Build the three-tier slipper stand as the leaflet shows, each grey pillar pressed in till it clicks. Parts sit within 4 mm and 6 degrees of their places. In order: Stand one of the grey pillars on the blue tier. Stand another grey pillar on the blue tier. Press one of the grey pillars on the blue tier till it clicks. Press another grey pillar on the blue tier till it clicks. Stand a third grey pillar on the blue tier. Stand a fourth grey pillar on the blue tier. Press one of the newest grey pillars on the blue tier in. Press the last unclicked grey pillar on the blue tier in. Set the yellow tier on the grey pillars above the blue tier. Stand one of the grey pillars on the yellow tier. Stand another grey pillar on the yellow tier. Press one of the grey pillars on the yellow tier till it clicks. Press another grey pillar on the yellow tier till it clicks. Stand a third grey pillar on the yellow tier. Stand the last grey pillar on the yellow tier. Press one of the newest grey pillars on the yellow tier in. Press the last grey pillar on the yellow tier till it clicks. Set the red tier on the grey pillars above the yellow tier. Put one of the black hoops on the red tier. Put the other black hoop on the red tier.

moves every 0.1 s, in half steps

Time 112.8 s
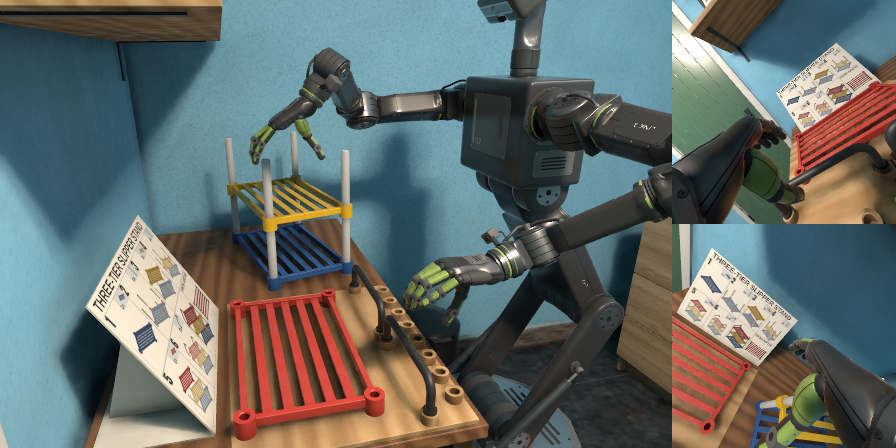C520 R471553510500600501402501478096t515473615i521620616m504620616r487621613l472616593e515534584 L537604438444582487580557519076t515499625i521408626m504408626r487407621l473407608e636534416

hold
R502498504
L502498502
hold
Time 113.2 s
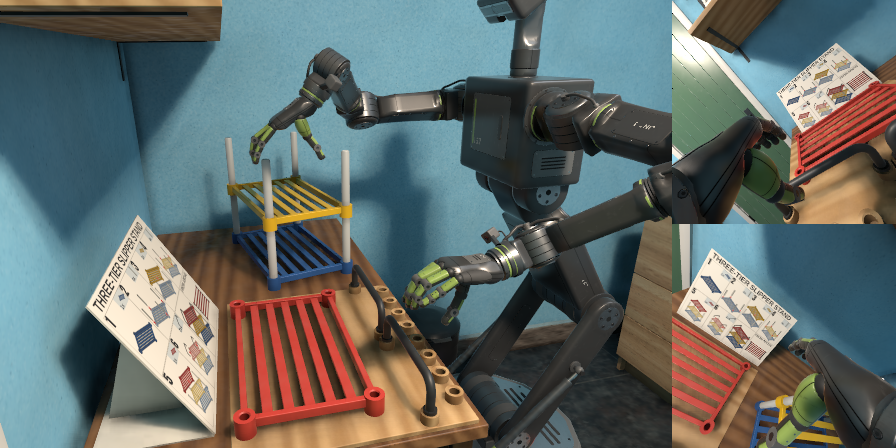C520 R471553510500600501402500478096t515473615i521620616m504620616r487621613l472616593e515534584 L537604438444582487580557519076t515499625i521408626m504408626r487407621l473407608e636534416

hold
R502498504
R501498506 L499498506
R501498508 L499498508
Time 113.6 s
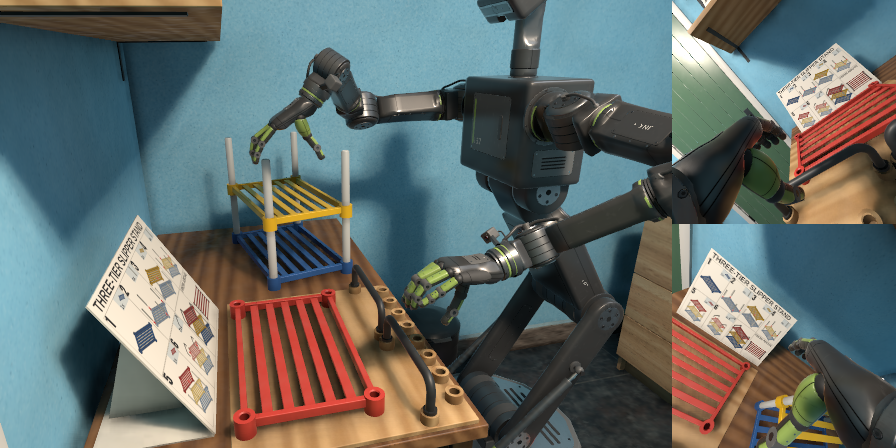C520 R471553510500600501402500478096t515473615i521620616m504620616r487621613l472616593e515534584 L537604438444582487580557519076t515499625i521408626m504408626r487407621l473407608e636534416

hold
hold
R502498502
hold
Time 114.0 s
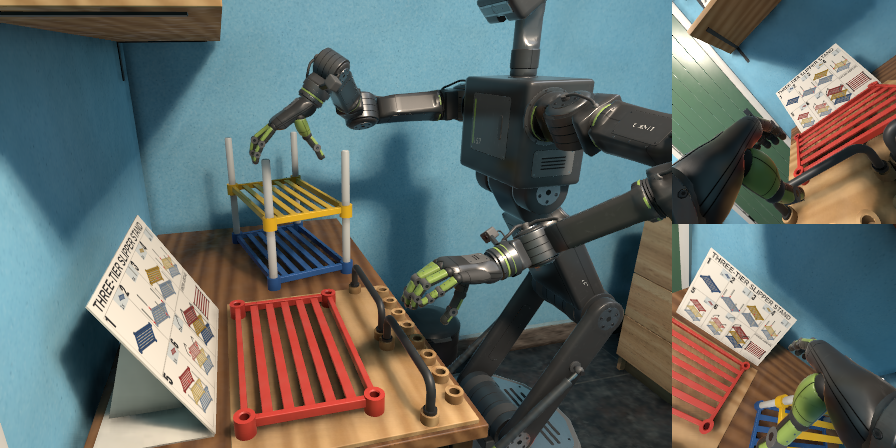C520 R471553511500600501402501478096t515473615i521620616m504620616r487621613l472616593e515534585 L537604439444582487580557519076t515499625i521408626m504408626r487407621l473407608e635534416

B500503500
B499512500
B497523500
B496533500
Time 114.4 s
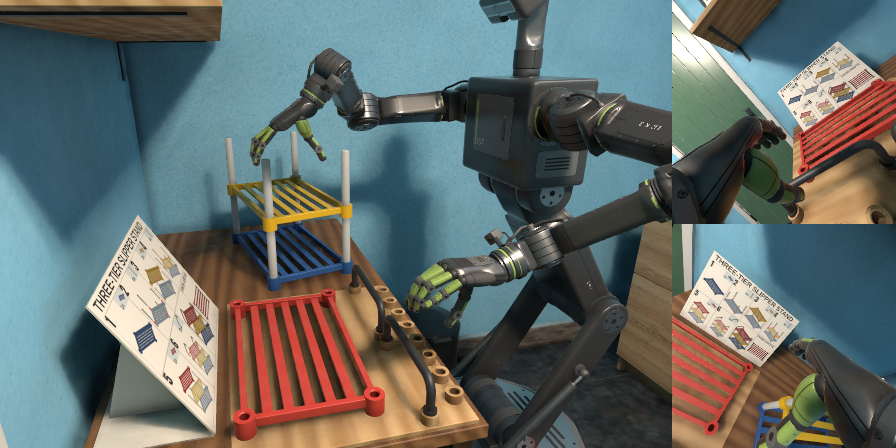C520 R472553506501600500402501478096t515473615i521620616m504620616r487621613l472616593e517534580 L539604433444582486580557519076t515499625i521408626m504408626r487407621l473407608e637534411

B496540500
B495547501
B495551501
B495553500
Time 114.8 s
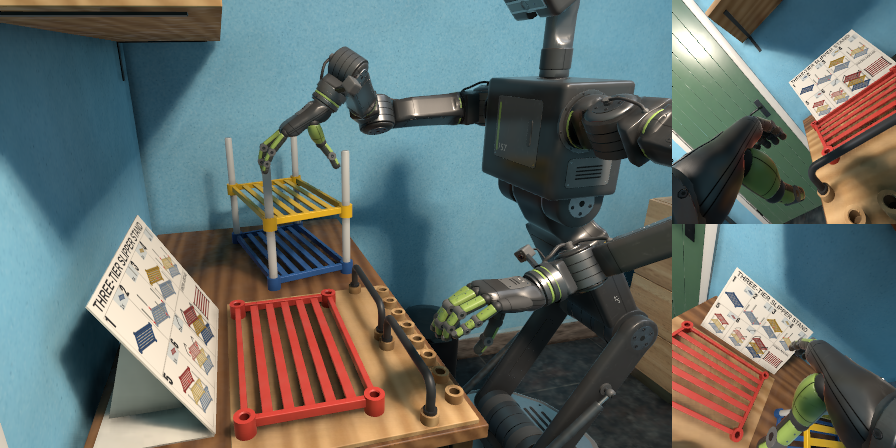C520 R480553484500600501402500478096t515473615i521620616m504620616r487621613l472616593e523534561 L547604412444582487580557520076t515499625i521408626m504408626r487407621l473407608e644534393

B495552500
L500496504 B495549500
B495545500
B496538501
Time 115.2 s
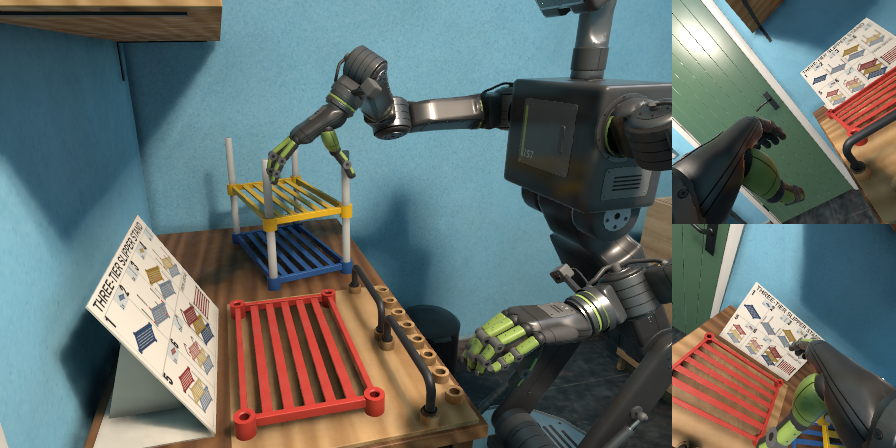C520 R487553464500600501402500478096t515473615i521620616m504620616r487621613l472616593e530534541 L554604392444582487580557520076t515499625i521408626m504408626r487407621l473407608e651534372

B497529501
B498518500
B499508500
hold
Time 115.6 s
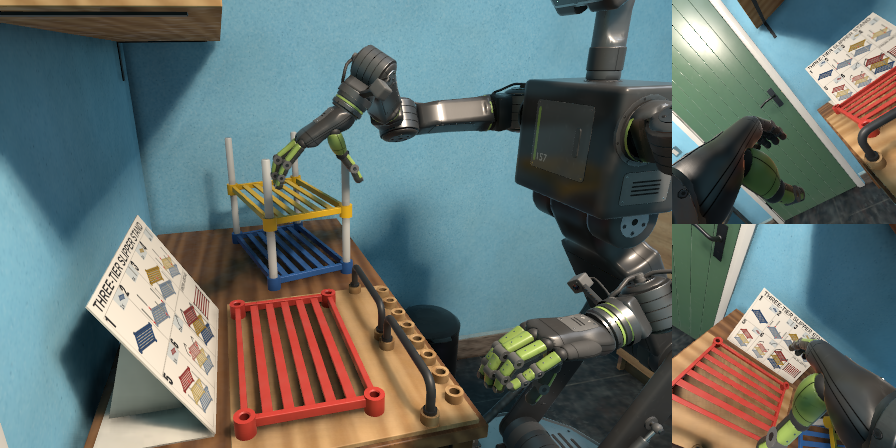C520 R489553458500600501403500478096t515473615i521620616m504620616r487621613l472616593e533534533 L556604386444582487580557520076t515499625i521408626m504408626r487407621l473407608e654534364

hold
hold
hold
hold
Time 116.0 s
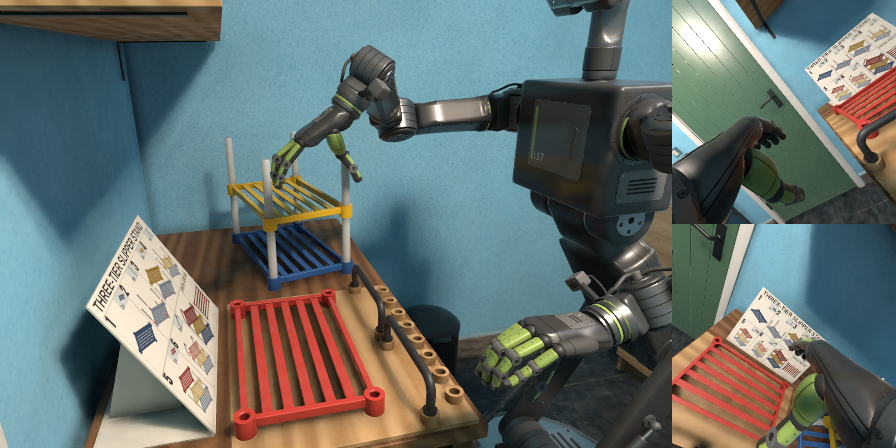C520 R489553458500600501403501478096t515473615i521620616m504620616r487621613l472616593e533534533 L556604386444582487580557520076t515499625i521408626m504408626r487407621l473407608e654534364

hold
hold
hold
hold
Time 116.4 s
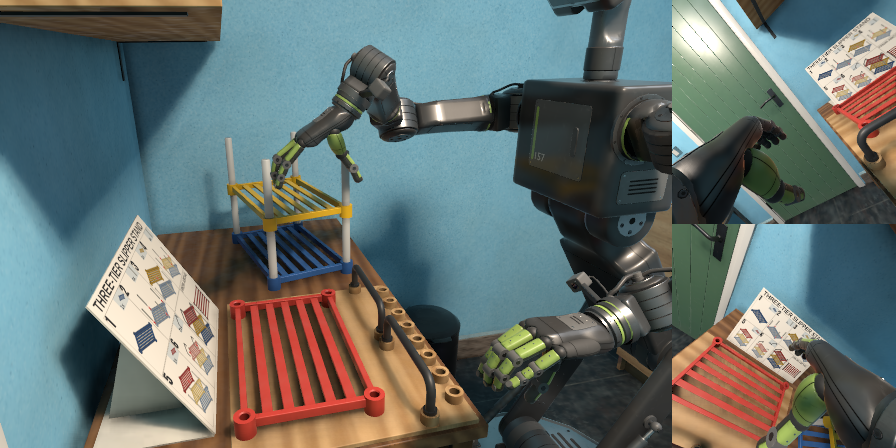C520 R489553458500600501403500478096t515473615i521620616m504620616r487621613l472616593e533534532 L556604386444582487580557520076t515499625i521408626m504408626r487407621l473407608e654534364

R502522502
R502550500
R502574502
R500588504
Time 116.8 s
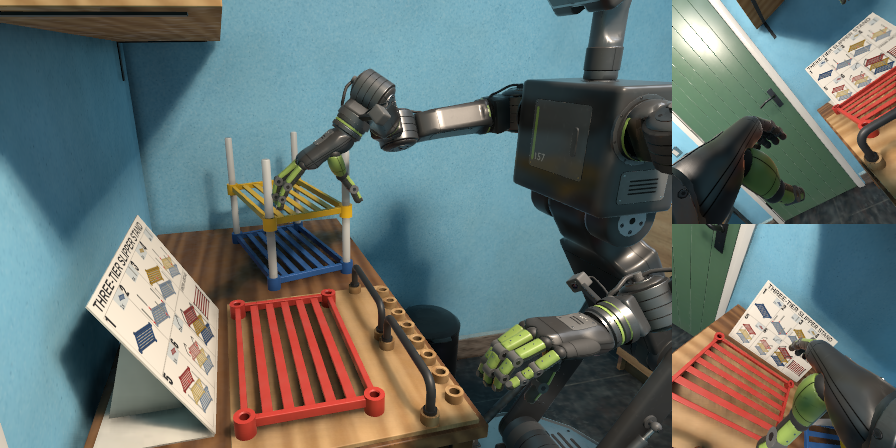C520 R489566458500600501403501478096t515473615i521620616m504620616r487621613l472616593e534540534 L556604386444582487580557520076t515499625i521408626m504408626r487407621l473407608e654534364

R500598504
R502598502
R502598502e511548511
R502598502e513546511
